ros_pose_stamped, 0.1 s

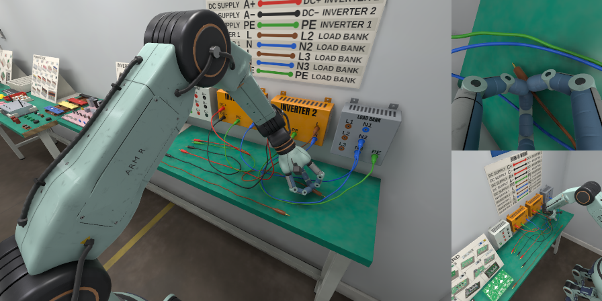R 515 -219 25, -1 -62 -79, 0 79 -62, 1, tips 0 -6 131, 10 3 133, -9 4 133. Camera -2 -275 519, 66 48 -58, 55 -84 -6
pose: {position: {x: 0.5147, y: -0.2187, z: 0.0253}, orientation: {x: 0.001, y: -0.945, z: 0.326, w: 0.003}}
gripper: {position: 0.0011}
thumb: {thumb_x: 0.0000, thumb_y: -0.0057, thumb_z: 0.1308}
index: {index_x: 0.0100, index_y: 0.0029, index_z: 0.1326}
middle: {middle_x: -0.0087, middle_y: 0.0037, middle_z: 0.1327}

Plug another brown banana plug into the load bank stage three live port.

pose: {position: {x: 0.5087, y: -0.1989, z: 0.0363}, orientation: {x: 0.038, y: -0.944, z: 0.326, w: -0.009}}
gripper: {position: 0.0000}
thumb: {thumb_x: 0.0000, thumb_y: 0.0006, thumb_z: 0.1265}
index: {index_x: -0.0036, index_y: -0.0021, index_z: 0.1231}
middle: {middle_x: 0.0053, middle_y: -0.0034, middle_z: 0.1216}
